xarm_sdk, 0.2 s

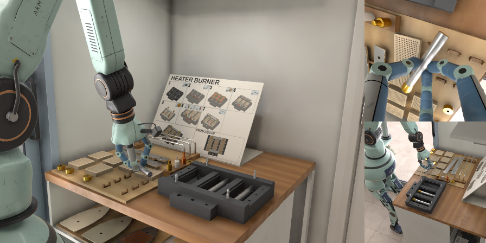R 388 62 60, 30 0 -95, -92 27 -29, 11, tips 0 -18 146, 8 8 144, -8 8 143. Base. Camera -246 -577 405, 77 59 -24, 61 -79 2
arm.set_servo_cartesian([388.2, 61.5, 60.3, -163.1, 4.6, -104.7])
arm.set_gripper_position(64)
arm.move_thumb(0.0, -17.7, 146.1)
arm.move_index(7.5, 7.8, 143.9)
arm.move_middle(-8.3, 7.9, 143.5)
base.move(0.0, 0.0, 0.0)

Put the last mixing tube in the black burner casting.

arm.set_servo_cartesian([391.9, 52.3, 73.2, -165.8, 9.2, -121.6])
arm.set_gripper_position(2)
arm.move_thumb(0.0, -9.0, 142.2)
arm.move_index(4.3, 2.4, 141.4)
arm.move_middle(-5.7, 2.7, 141.4)
base.move(-0.9, 0.0, 0.0)
